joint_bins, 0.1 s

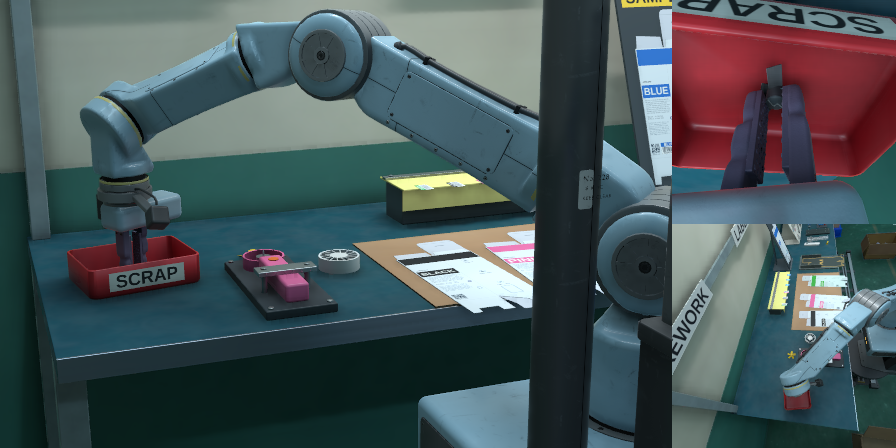R joints -41 58 6 55 -28 78 -5, 555 463 22, 1 0 -100, -49 87 0, 11. Torso joints 415. Camera -804 646 434, 91 -32 -26, -33 -94 -1

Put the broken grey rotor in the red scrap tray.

128 128 128 128 128 128 128 94 128
